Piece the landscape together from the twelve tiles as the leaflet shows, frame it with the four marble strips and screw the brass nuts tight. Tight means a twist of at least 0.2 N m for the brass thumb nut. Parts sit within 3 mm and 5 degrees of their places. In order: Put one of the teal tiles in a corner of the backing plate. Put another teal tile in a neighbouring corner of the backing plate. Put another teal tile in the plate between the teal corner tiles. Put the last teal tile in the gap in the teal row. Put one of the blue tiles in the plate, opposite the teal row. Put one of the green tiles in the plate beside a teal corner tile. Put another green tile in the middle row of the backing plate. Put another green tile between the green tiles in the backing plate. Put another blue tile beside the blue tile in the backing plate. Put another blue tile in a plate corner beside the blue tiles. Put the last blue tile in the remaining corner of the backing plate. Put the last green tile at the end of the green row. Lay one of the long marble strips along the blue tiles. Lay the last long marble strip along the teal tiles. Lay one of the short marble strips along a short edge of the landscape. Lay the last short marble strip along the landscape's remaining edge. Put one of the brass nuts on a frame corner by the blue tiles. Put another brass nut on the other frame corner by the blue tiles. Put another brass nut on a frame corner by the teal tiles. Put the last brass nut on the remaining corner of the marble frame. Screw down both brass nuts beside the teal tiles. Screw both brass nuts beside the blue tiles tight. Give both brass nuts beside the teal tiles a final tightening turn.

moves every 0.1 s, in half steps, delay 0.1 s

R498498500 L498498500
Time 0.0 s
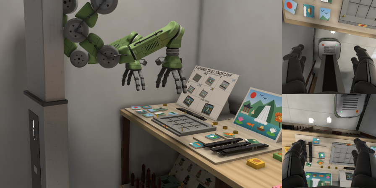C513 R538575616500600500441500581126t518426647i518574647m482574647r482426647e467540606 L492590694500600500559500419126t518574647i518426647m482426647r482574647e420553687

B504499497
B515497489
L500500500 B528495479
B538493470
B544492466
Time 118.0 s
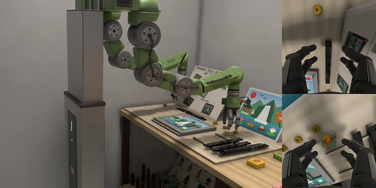C513 R618626645500600500502500400065t518460646i518541647m482541647r482459647e547572614 L568621764500600500587500549066t518541647i518459647m482459647r482541646e506566718

R498498498
hold
hold
R498516498502498498500
R500534498502496498500
R498546500
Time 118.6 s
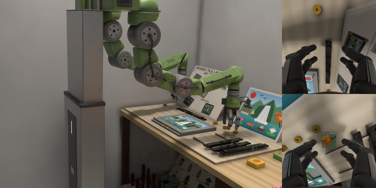C513 R618627645500600500503500400065t518460646i518541647m482541647r482459647e547572613 L567621764500600500587500549066t518541647i518459647m482459647r482541646e506566718

R500546500500498500500
R500538500500498498500
R500524500
R496512500
hold
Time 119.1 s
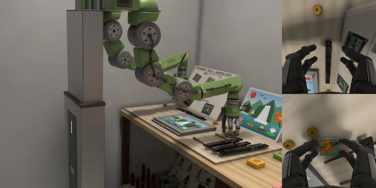C513 R618638645500600500505500400065t518460646i518541647m482541647r482459647e547576613 L568621764500600500587500549066t518541647i518459647m482459647r482541646e506566718

R496502498
hold
Rt500503500i500497500m500497500r500503500 Lt500497500i500503500m500503500r500497500
Rt500508500i500492500m500492500r500508500 Lt500492500i500508500m500508500r500492500
Rt500512500i500488500m500488500r500512500 Lt500488500i500512500m500512500r500488500
Rt500504500i500490500m500488500r500512500 Lt500488500i500512500m500512500r500488500
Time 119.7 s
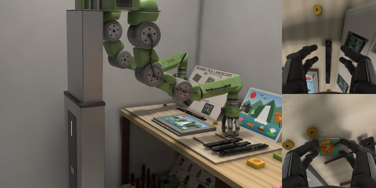C513 R618638645501600500505500400055t518465646i518536647m482539646r482462647e547576613 L567621764500600500587500549056t518536647i518464647m482464647r482536647e506566718

Rt500499500i500501500m500494500r500505500 Lt500498500i500503500m500503500r500498500
Rt500502500i500497500m500499500 Lt500494498i500508498m500508498r500492498
Rt500507499i500492498m500494499r500507498 Lt500496500i500504500m500504500r500496500
Rt500510498i500486497m500487497r500513497 Lt500496499i500504499m500504499r500496499
Rt500510498i500484497m500485497r500515497 Lt500494499i500507499m500508499r500493499
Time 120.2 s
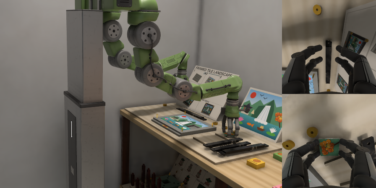C513 R618638645501600500505500400051t518467646i518534647m482535647r482467646e547576613 L567621764500600500587500549034t518525646i518475646m482475646r482525646e506566718

Rm500485497 Lt500499500i500501500m500501500r500500501
R498500498 L500498496t500497499i500504499m500504499r500496499
R498484498 L510500477t500503501i500497501m500497501r500502501
R496462500 L522502454m500497501
R486436503500510500500 L534502428
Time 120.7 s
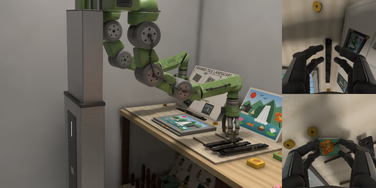C513 R618636645501600500505500400050t518468646i518533647m482534646r482468646e547576613 L569621761500600500587500549029t518523646i518477646m482478646r482523646e506566717

R469424510500522500500 L543502411
R438440521500542502500 L543506407
R413466533500562502500 L538510419
R399486540500574502500e442532502 L526516444e513500485
R396496542500576502500e470520502 L512518471e507506488
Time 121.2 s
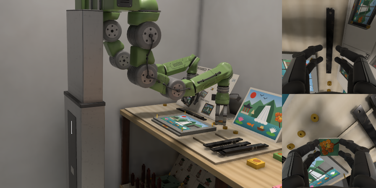C513 R604622650501600500469501405050t518468646i518533647m482534646r482468646e538575613 L580623739499600500587500549033t518524647i518476646m482476646r482524646e510568707

R396502542500576502500 L503516488
R398504542500574500500 L500504498500500498500
R407512537502568502500
R421524530502558502500
R450534518500534502500
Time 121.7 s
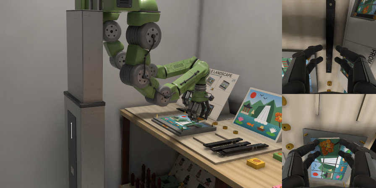C513 R578624661501600501417501444050t518468646i518533647m482534646r482468646e523583611 L581626737500600500587500549033t518524647i518476646m482476646r482524646e511569705

R481534507500512502500
R496520500
hold
hold
R498498500
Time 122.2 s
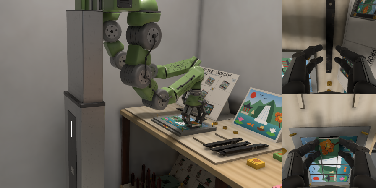C513 R574630662501600500412501453050t518468646i518533647m482534646r482468646e520587610 L582626737500600500587500549033t518524647i518476646m482476646r482524646e511569706

hold
hold
R500500500
hold
hold
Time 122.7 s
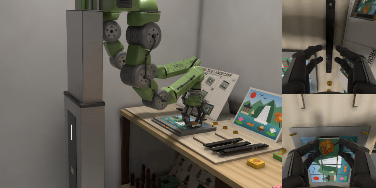C513 R574630662501600500412501452050t518468646i518533647m482534646r482468646e520587610 L581626737500600500587500549033t518524647i518476646m482476646r482524646e511570706

hold
R494510498500502500500 L498514500
R490522495500502502500 L500532502
R492518495 L500544502
L500544500
R498498500 L498534500
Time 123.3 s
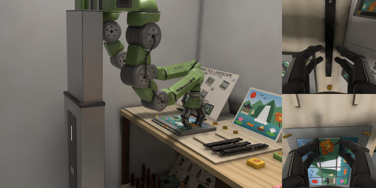C513 R573633662500600500412500453050t518468646i518533647m482534646r482468646e519588609 L582632738500600500587500549033t518524647i518476646m482476646r482524646e511571706

L498522500
L498510498
L498502498
hold
hold
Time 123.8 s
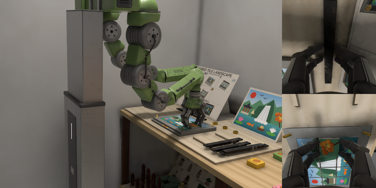C513 R573633662500600500412500453050t518468646i518533647m482534646r482468646e519588609 L582638738500600500587500549033t518524647i518476646m482476646r482524646e511572706

Rt500505499i500493499m500493499r500507499 Lt500495500i500504500m500505500r500495500
Rt500499500i500499500m500499500r500501500
Ri500501500m500501500r500499500 Lt500495500i500504500m500505500r500495500
Rt500499500i500502500m500502500r500499500 Lt500495500i500504500m500505500r500495500
Rt500498500i500502500m500502500r500498500 Lt500499500i500504500m500500499r500499500
Rt500495500i500504500m500504500r500495500 Lt500497499i500503499m500504499r500497499
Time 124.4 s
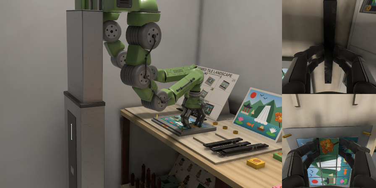C513 R573633662500600500412500453053t518466646i518535647m482535646r482466647e519588609 L582638738500600500587500549024t518519647i518479647m482480647r482519647e511572706

Rt500490500i500509500m500510500r500490500 Lt500492497i500510496m500512496r500489496
Rt500486500i500514500m500514500r500486500 Lt500487495i500517493m500519493r500482493
Rt500484500i500517500m500517500r500483500 Lt500485494i500519493m500521492r500480492
Rt500483500i500518500m500518500r500482500 Lm500520492
Rt500486500i500514500m500514500r500486500
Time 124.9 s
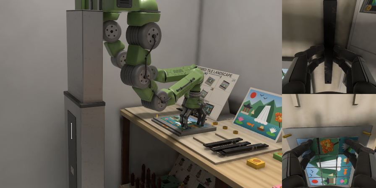C513 R573633662500600500412500453088t518448647i518552647m482552647r482449647e519588609 L582638738500600500587500549021t518518646i518481646m482481646r482518646e511572706

Rm500508500
hold
hold
hold
hold
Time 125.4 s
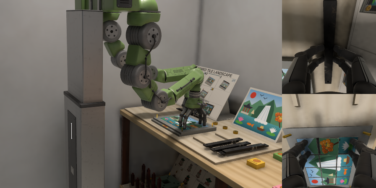C513 R573633662500600500412500453110t518437647i518563647m482563647r482438647e519588609 L582638738500600500587500549021t518518646i518481646m482481646r482518646e511572706

R504500502
R513500507
R521498512500500498500
R523498512
R519486510 L498486500
R510464503 L498464498
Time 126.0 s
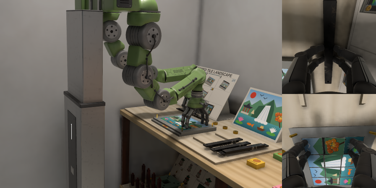C513 R577633664500600500412500453110t518437647i518563647m482563647r482438647e522587612 L582638738500600500587500549021t518518646i518481646m482481646r482518646e511572706

R519450485500516500500 L497440484
R545450457500540500500 L495424458
R573462437500562500500 L496432427
R590480427500574500500 L496460397500502500500
R596494421500578500500 L495486381
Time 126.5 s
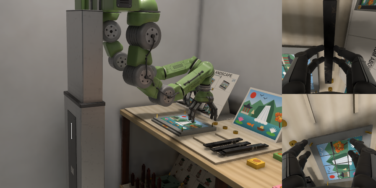C513 R588623658500600500403500478110t518437647i518563647m482563647r482438647e528583613 L581624730501600500587499549021t518518646i518481646m482481646r482518646e509571702

R594500421500580500500 L495496377498502502500
R594498423498580498500 L495500379498502502500
R594498423498580498500 L495502383
R592498423498578498500 L495510407
R588498427500574498500 L496518442
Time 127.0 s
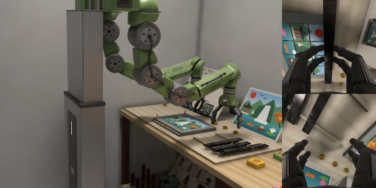C513 R614623637499600500413499549110t518437647i518563647m482563647r482438647e545581610 L581623699501600500588499547021t518518646i518481646m482481646r482518646e505575688

R573498439500562498500 L496518472
R551500458498544498500 L497508490
R528502478498526496500
R509500493
hold
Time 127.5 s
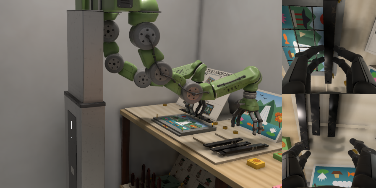C513 R631623623499600500447500585110t518437647i518563647m482563647r482438647e557576607 L581626690500600500588500547021t518518646i518481646m482481646r482518646e504577685

R496496502500500500500
hold
hold
L500498502
L504498504500502500500
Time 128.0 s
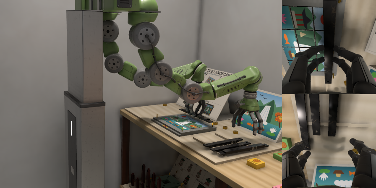C513 R631623623500600500448500585110t518437647i518563647m482563647r482438647e558576607 L581626690500600500588500547021t518518646i518481646m482481646r482518646e504577685

R496498500 L506498506
L508496507
L508498507500500500500
L508498507
L508498505
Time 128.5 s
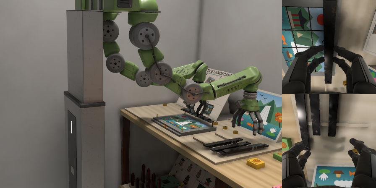C513 R631623623500600500448500585110t518437647i518563647m482563647r482438647e557577606 L583626692500600500589500547021t518518646i518481646m482481646r482518646e506576686

L506498504
L506500504
L506502506
L502504504
L498506502
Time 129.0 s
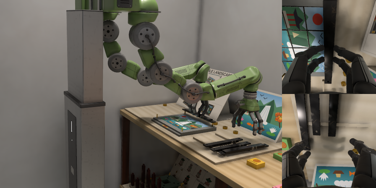C513 R631623623500600500448500585110t518437647i518563647m482563647r482438647e557577606 L585627693500600500589500547021t518518646i518481646m482481646r482518646e509575686

L498508500
L498508500
L498508500
L498508502
L498508502
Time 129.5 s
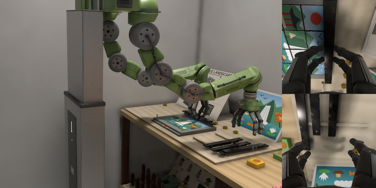C513 R631623623500600500448500585110t518437647i518563647m482563647r482438647e557577606 L585630693500600500588500547021t518518646i518481646m482481646r482518646e509576686

L498508502
L498508500
L498508500
L498506500
hold
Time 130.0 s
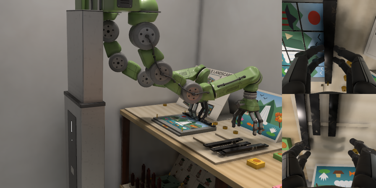C513 R631623623500600500448500585110t518437647i518563647m482563647r482438647e557577606 L586633693500600500588500547021t518518646i518481646m482481646r482518646e509577686

hold
R498514502
R500532502
R498542502500502498500
R498542502
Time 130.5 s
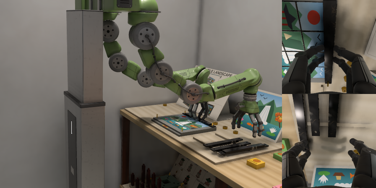C513 R632627623500600500448500585110t518437647i518563647m482563647r482438647e557577607 L586633693500600500589500547021t518517646i518481646m482481646r482518646e509577686

R498536502
R498524500
R494510498
R490502497
R488498503
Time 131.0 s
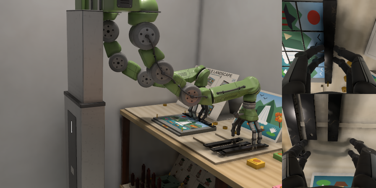C513 R632635623500600500448500586110t518437647i518563647m482563647r482438647e556580606 L586633693500600500589500547021t518517646i518481646m482481646r482518646e509577686

R487498509
R487498513t500501500
R487496513
R491484507
R498474502
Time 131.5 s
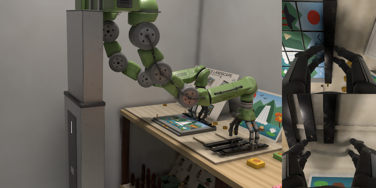C513 R629635625501600500448500586110t518437647i518563647m482563647r482438647e554581607 L586633693500600500589500547021t518517646i518481646m482481646r482518646e509577686

R500470498
R500472496
R498482498
hold
hold
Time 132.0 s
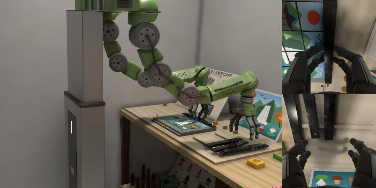C513 R629629625501600500448500586110t518437647i518563647m482563647r482438647e554580607 L586633693500600500589500547021t518517646i518481646m482481646r482518646e509577686

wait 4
R496496500
hold
hold
hold
Rt500506500i500496500m500495500r500504500 Lt500493498i500510497m500510497r500490497
Rt500511500i500490500m500490500r500510500 Lt500501500i500501500m500501500r500499500
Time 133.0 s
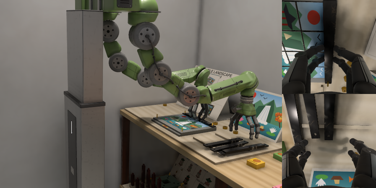C513 R629629625501600500448500586109t518437647i518563647m482563647r482438647e554580607 L586633693500600500589500547021t518517646i518481646m482481646r482518646e509577686

Rt500511500i500489500m500489500r500511500 Li500499500m500499500r500501500
Rt500508500i500490500m500489500r500510500 L496500502t500501500i500499500m500499500r500501500
Ri500489500m500489500r500511500 Lt500502500i500498500m500498500r500502500
Rt500504500i500489500m500489500r500511500 Lt500503500i500498500m500498500r500502500
Rt500505500i500489500m500488500r500511500 Lt500503500i500497500m500496500r500503500
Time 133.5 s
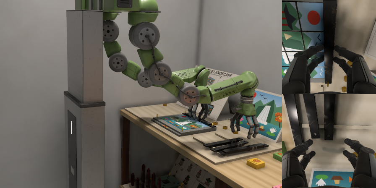C513 R629629625501600500448500586080t518451647i518547647m482546647r482454647e554580607 L586633693500600500589500547026t518520647i518478647m482479647r482520647e509577686

Rt500507500i500489500m500488500r500511500
Rt500508500i500488500m500488500r500512500 Lm500496500
Rt500508500i500488500m500488500r500512500
Rt500511500i500488500m500489500r500512500
Rt500512500i500494500m500494500r500506500
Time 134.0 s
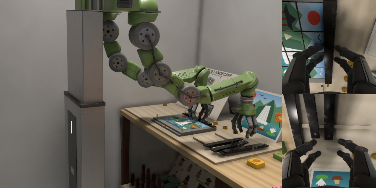C513 R629629625501600500448500586052t518462647i518530647m482529647r482471647e554580607 L586633693500600500589500547031t518523647i518476646m482475646r482523647e509577686

Rt500512500i500495500m500496500r500504500
Rt500502500i500495499m500495499r500505499 Lm500500499
Rt500505499i500488497m500489497r500511497 Li500499499
Rt500504500i500500499m500500499r500500499 Lm500501500
R498488496t500506499i500496499m500496499r500504499 L498488500t500501500i500499500m500501501
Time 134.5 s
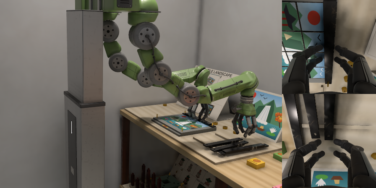C513 R629629625501600500448500586028t518474646i518518645m482518645r482482645e554580607 L586633693500600500589500547031t518523647i518476646m482475646r482523647e509577686

R497468488500502500500t500501500i500505501m500505501r500495501 L498470500i500500501r500501500
R497460462500504502500m500504501 L491454517500506500500
R496470425500508502500i500504501 L477448544500514500500t500501500
R495486403500510502500m500502501 L462456571500520500500r500501500
R495494403498510500500 L453476591500526500500
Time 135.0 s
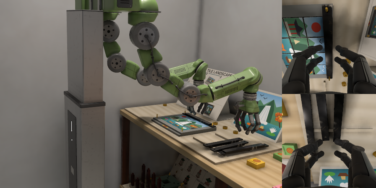C513 R629623613500600500452500588029t518477646i518522646m482522646r482478646e555579603 L583624699501600500591500540033t518524647i518476647m482475647r482524647e507575688

R496498421498508500500 L450490600500530502500
R496502446 L450496602500530502500
R496502470 L450498602502530500500
R497500488498502500500 L448500602502530500500
R498498498 L448498600502530502500
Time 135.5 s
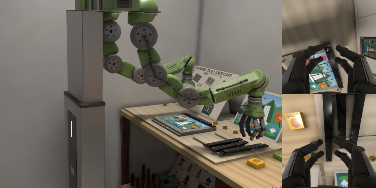C513 R629623598500600500456500590030t518477646i518522646m482523647r482477646e554579596 L570622726501600500599499514033t518525647i518476647m482475647r482524647e499575697

L448496600500530502500
L450496600500528500500
L450498600502528500500
L450498600502530500500
L450496600502530500500
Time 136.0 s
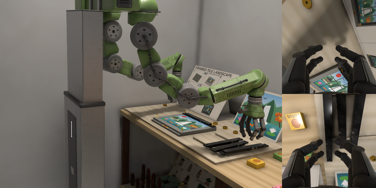C513 R629623597500600499457500590030t518477646i518522646m482523647r482477646e554579596 L557622752500600500599500487033t518525647i518476647m482475647r482525647e495572707

L450496600502530500500
L450496596502530500500
L455496585500526500500
L465498566502518500500
L479498539502512500500
